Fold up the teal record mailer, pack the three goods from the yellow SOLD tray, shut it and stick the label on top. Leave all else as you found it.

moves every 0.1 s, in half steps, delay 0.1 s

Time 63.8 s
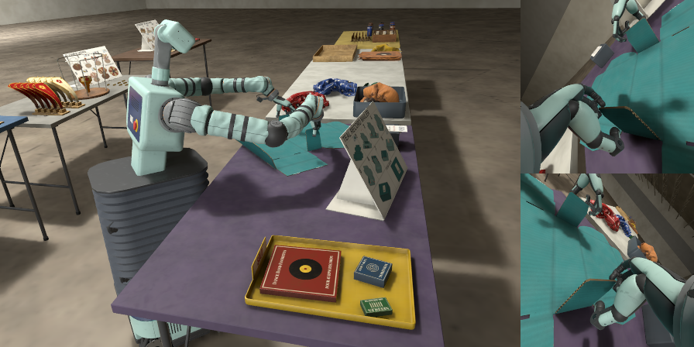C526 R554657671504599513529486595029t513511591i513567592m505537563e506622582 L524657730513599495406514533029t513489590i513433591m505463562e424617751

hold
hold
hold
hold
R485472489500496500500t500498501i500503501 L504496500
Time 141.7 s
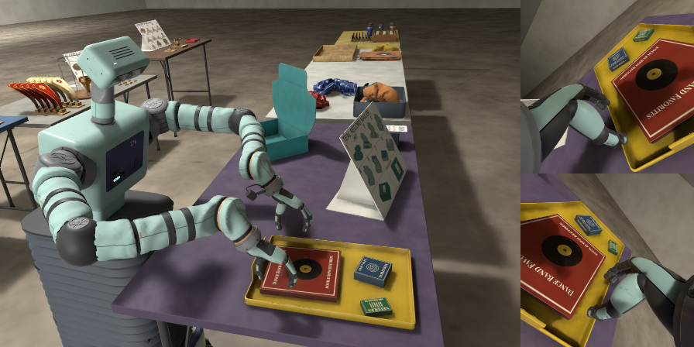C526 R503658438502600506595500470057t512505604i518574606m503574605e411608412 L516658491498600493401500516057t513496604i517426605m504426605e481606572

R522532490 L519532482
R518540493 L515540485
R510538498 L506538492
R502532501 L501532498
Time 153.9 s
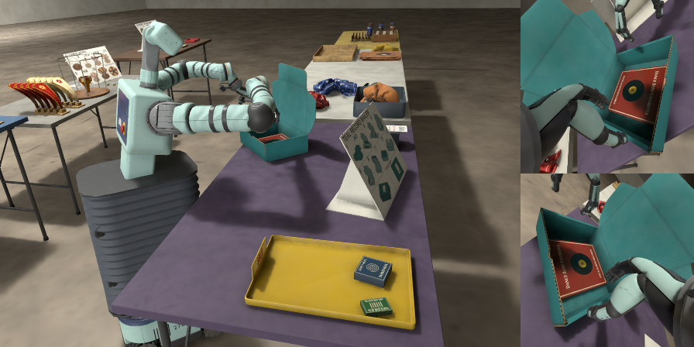C526 R504637652500600500551500586057t512505604i518574605m504574605e495599558 L481637702500600500401500516057t513495604i517426605m504426605e402596755

R498496499 L497496501
L498496499
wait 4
L498496499
hold
hold
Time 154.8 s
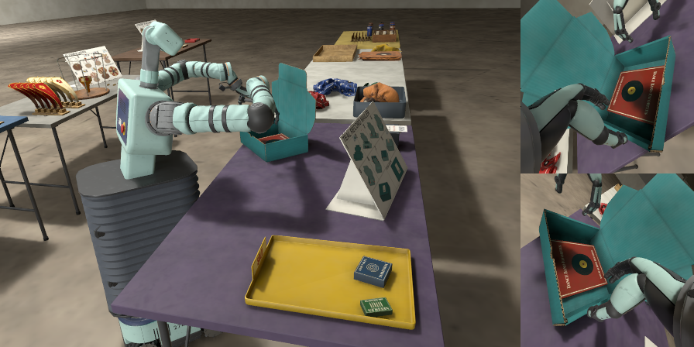C526 R504637652500600500550500587057t512505604i518574605m504574605e495599558 L481637702500600500401500517057t513495604i517426605m504426605e402596755

hold
B499498500
B496495500
B492491500
B489487500
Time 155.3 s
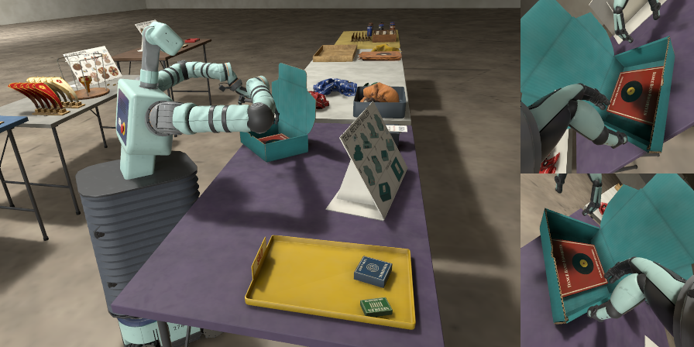C526 R504637651500600500550500587057t512505604i518574605m504574605e495599557 L481637701500600500401500517057t513495604i517426605m504426605e402596754

B486483501
B484479501
B481475500
B478472500
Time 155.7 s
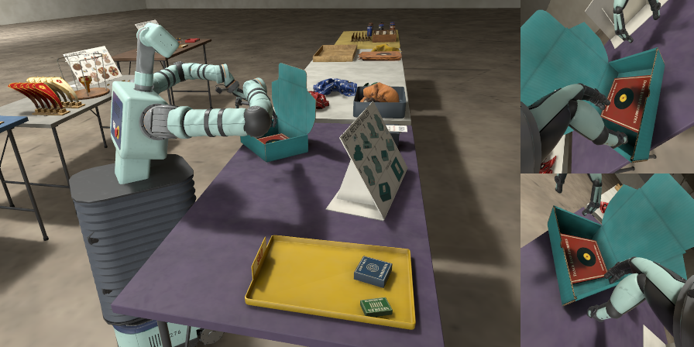C526 R501637639500600500550500587057t512505604i518574605m504574605e492599544 L478637689500600500401500517057t513495604i517426605m504426605e399596742

B475469500
B472465500
B470462501
B468459501
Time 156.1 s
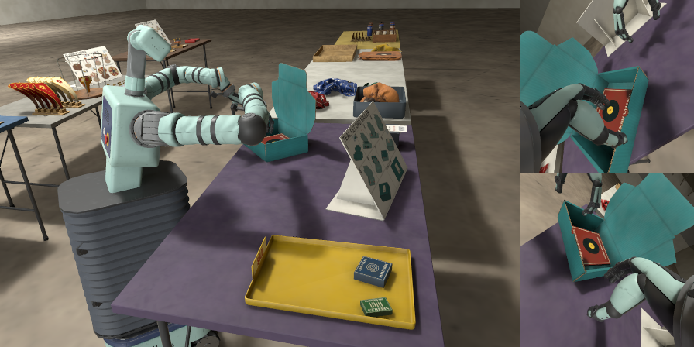C526 R497637620500600500550500587057t512505604i518574605m504574605e488599525 L473637670500600500401500517057t513495604i517426605m504426605e394596723

B465457500
B463454500
B462452501
B460450501
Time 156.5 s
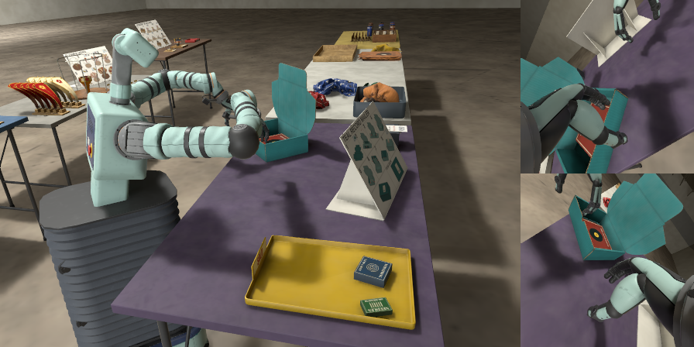C526 R492637599500600500550500587057t512505604i518574605m504574605e484599507 L469637649500600500401500517057t513495604i517426605m504426605e390596704

R499498497 B459448500
B458446500
B456445501
B455444501
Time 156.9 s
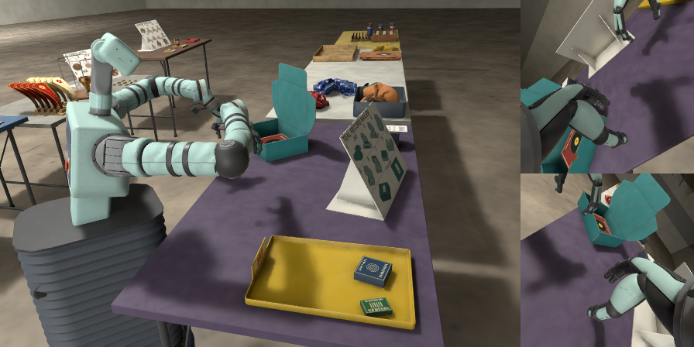C526 R486637570500600500549500587057t512505604i518574605m504574605e478599479 L462637620500600500401500516057t513495604i517426605m504426605e384596676

B455443501
B455443501
B454442500
B454442500
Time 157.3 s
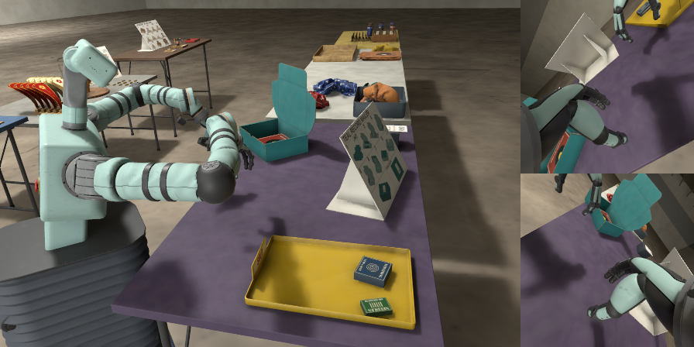C526 R479637538500600500549500587057t512505604i518574605m504574605e472599448 L455637588500600500401500516057t513495604i517426605m504426605e377596645

B454442501
B455443501
B455444501
B456445501
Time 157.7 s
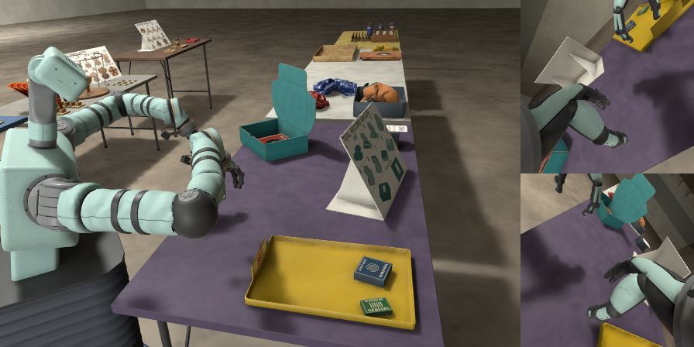C526 R472637503500600500549500587057t512505604i518574605m504574605e464599408 L448637553500600500401500516057t513495604i517426605m504426605e368596605

B457446500
B458447500
B460449501
B462451501
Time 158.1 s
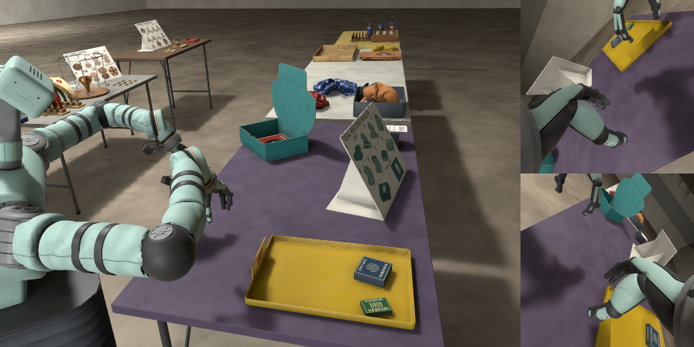C526 R467637477500600500549500587057t512505604i518574605m504574605e459599386 L442637527500600500401500516057t513495604i517426605m504426605e364596583

B463454500
B465457500
B467459501
B469461501
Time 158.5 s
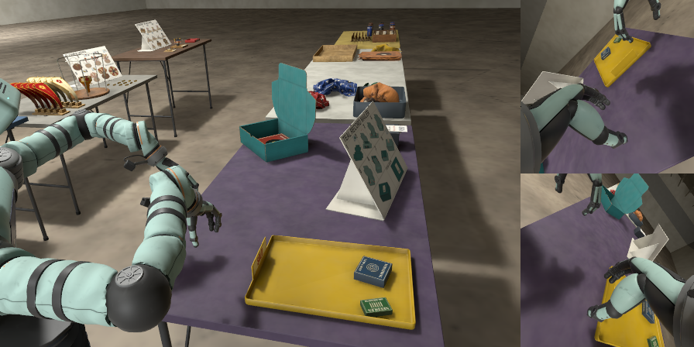C526 R461637450500600500549500587057t512505604i518574605m504574605e453599355 L436637499500600500401500516057t513495604i517426605m504426605e357596551

B472464500
B474467500
B477471501
B480475501
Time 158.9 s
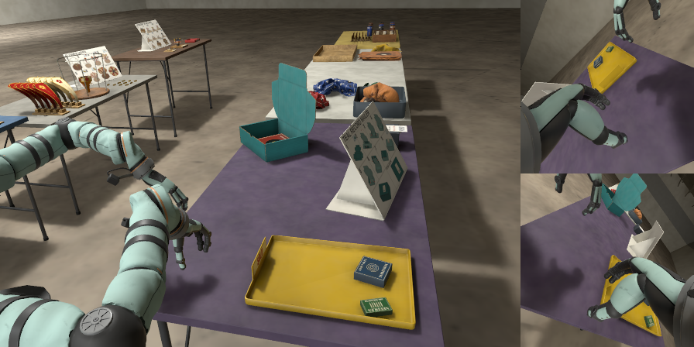C526 R457637431500600500549500587057t512505604i518574605m504574605e449599337 L433637481500600500401500515057t513495604i517426605m504426605e353596533

B483479500
B486482500
B489485500
B491489500
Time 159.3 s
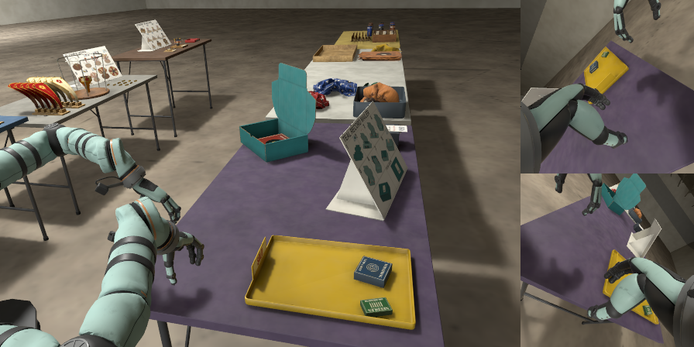C526 R455637422500600500549500587057t512505604i518574605m504574605e448599329 L431637472500600500401500515057t513495604i517426605m504426605e351596525

B494494500
B498497500
B504497499
B512493498
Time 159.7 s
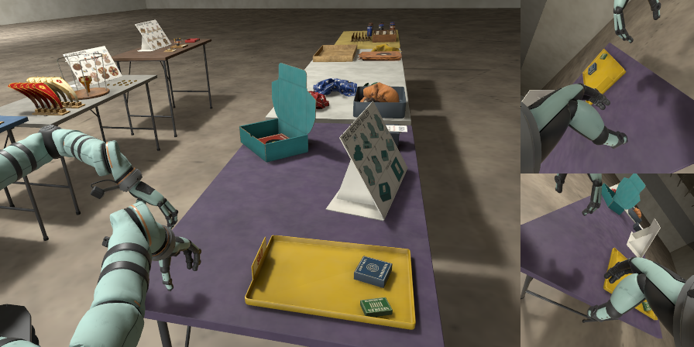C526 R455637419501600500549500587057t512505604i518574605m504574605e447599324 L430637469500600500401500516057t513495604i517426605m504426605e351596520

B521487497
B529480495
B536475493
B543471492
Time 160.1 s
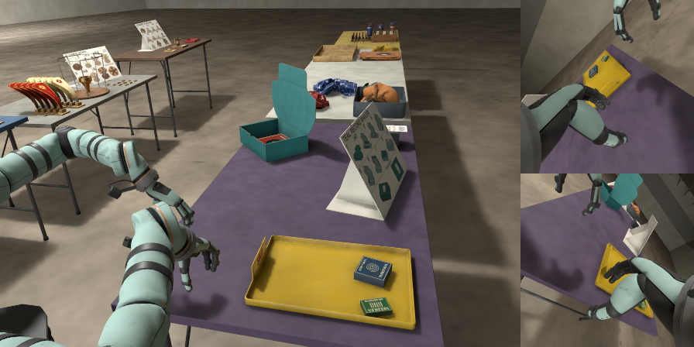C526 R470637415500600500550500587057t512505604i518574605m504574605e461599321 L446637465500600500401500517057t513495604i517426605m504426605e368596518

B548468491
B552465491
B554463490
B555462490
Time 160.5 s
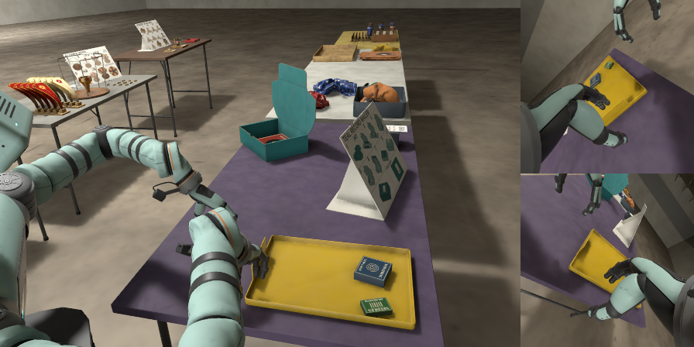C526 R498637408500600500552500585057t512505604i518574605m504574605e486599313 L475637459500600500402500520057t513495604i517426605m504426605e398596513

B554463490
B552465490
B548467491
B544470492
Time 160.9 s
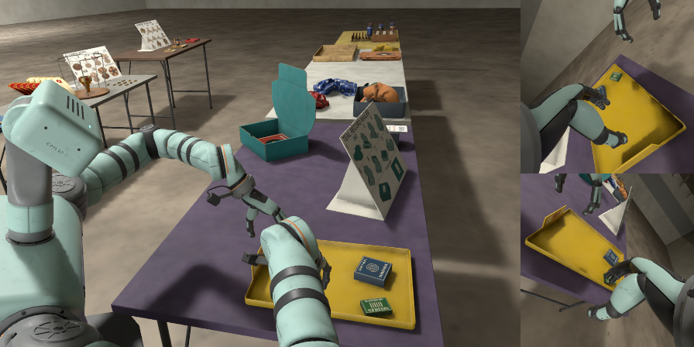C526 R526637399500600500555500584057t512505604i518574605m504574605e511599305 L505637450500600500403500523057t513495604i517426605m504426605e429596507

B538474493
B530479494
B522485496
B514491498
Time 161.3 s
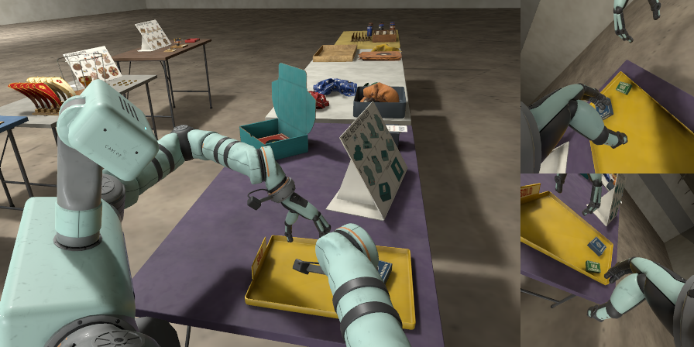C526 R543637392500600500556500583057t512505604i518574605m504574605e526599299 L523637444500600500403500524057t513495604i517426605m504426605e448596504

hold
hold
hold
hold
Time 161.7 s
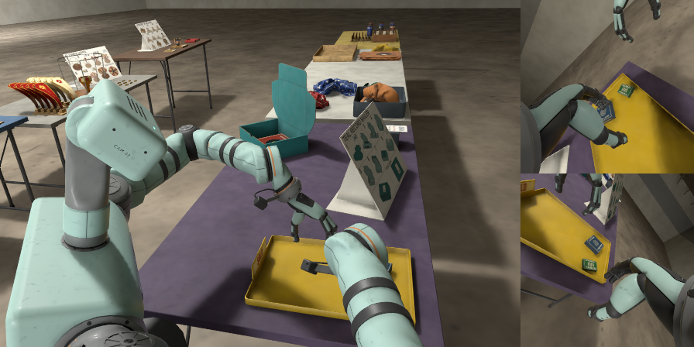C526 R543636392501600500556500583057t512505604i518574605m504574605e527599299 L524636444500600500403500525057t513495604i517426605m504426605e450596503

hold
R509508515500510500500t500497500i500503500m500503500 L520508505500504500500t500503500i500497500m500498500
R510514531500522500500t500491500i500508500m500508500 L534514511500508500500t500508500i500491500m500492500
R513518541500530500500t500487500i500512500m500512501 L541520516500510500500t500513499i500489500m500487500
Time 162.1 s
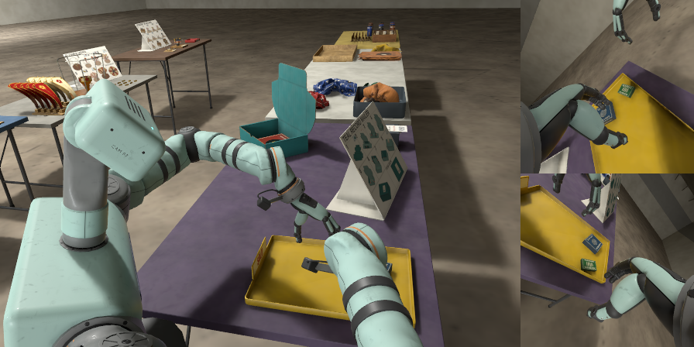C526 R545639396500600500563500578064t512501604i518578606m503578605e529600303 L528639445500600500404500527063t513498604i517423605m503423605e451598502

R516522547501532498500m500510500 L547522517500510500500t500512499i500491500m500488500
R518524548501534498500m500505500 L552524517501510498500i500493499
R516524547501536498500 L552524517501510498500
R516524547501536498500 L550524516501510498500
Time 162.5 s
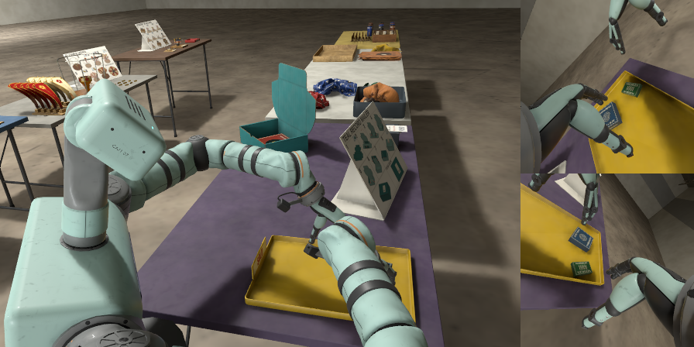C526 R550645406500600500581500559081t512491604i518586605m503587605e533602317 L540645449499600500406499535081t512510603i517411604m503411605e457604499

R516522547501534498500 L550524516501512498500m500499500
R516522547501534498500 L552524517501512498500
R518524548501536498500 L552524517501510498500
R518524548501536498500 L552524517501510498500
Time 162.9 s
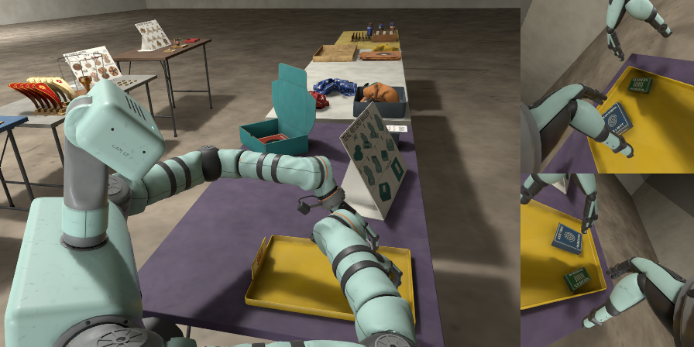C526 R553650416500600500592500539081t512491604i518586605m503587605e533604329 L550650453499600500409499542081t512510603i517411604m503410605e462608495

R516522547501534498500 L551524514501510498500
R513520541501530498500 L544520513501510498500
R510516531501524498500 L536514512501508498500
R507508518501514498500 L520506505
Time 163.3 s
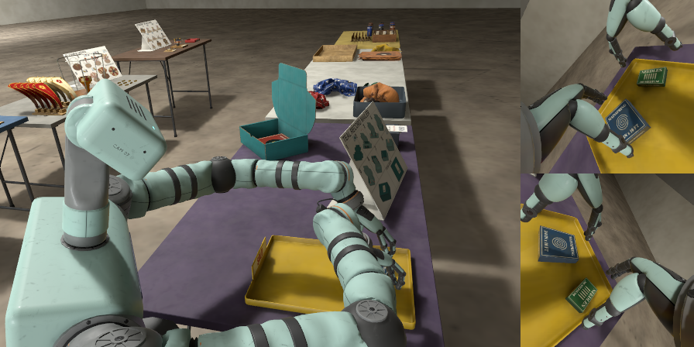C526 R557655425500600500599500515081t512491604i518586605m503587605e531606345 L561655456499600500413500549081t512510603i517411604m503410605e470612487

L505500498
R498496499 L499496497
hold
L498498499500500500500
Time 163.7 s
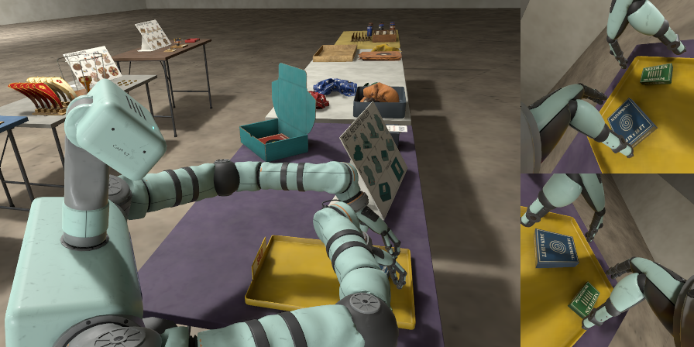C526 R558656427500600500599500512081t512491604i518586605m503587605e530607349 L563656457500600500413500550081t512510603i517411604m503410605e472613484

L498498499
hold
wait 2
L497496497
R497494497 L498494495
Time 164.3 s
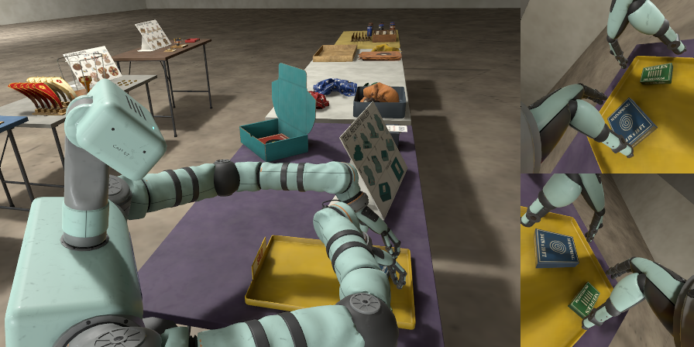C526 R558656427500600500599500512081t512491604i518586605m503587605e530607349 L563656457500600500413500550081t512510603i517411604m503410605e472613484

hold
hold
hold
R501520498 L500520496
R501544498500502500500 L501544494
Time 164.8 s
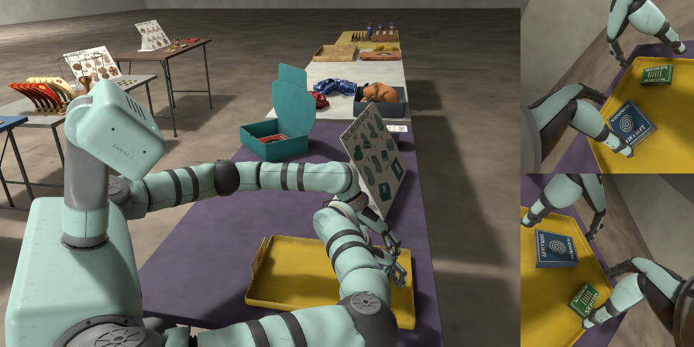C526 R558656427501600500599499512081t512491604i518586605m503587605e530608349 L563656457500600500413500550081t512510603i517411604m503410605e472614483

R501548498 L502550495500502500500
R499542497 L502540496
R499534497 L496532498
R499524497500500500500 L495524498
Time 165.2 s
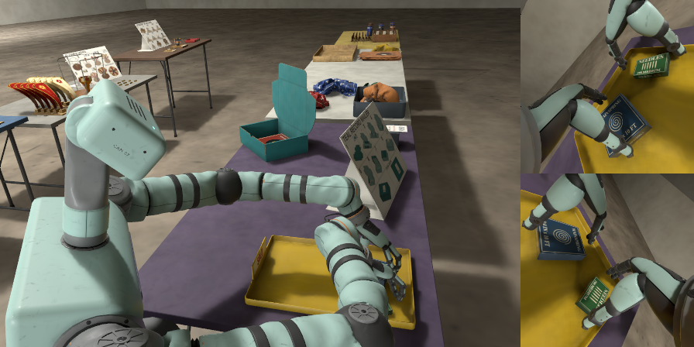C526 R559666427500600500599500511081t512491604i518586605m503587605e529612349 L564666456500600500414500551081t512510603i517411604m503410605e473619481

R496512498 L496512498
hold
hold
hold
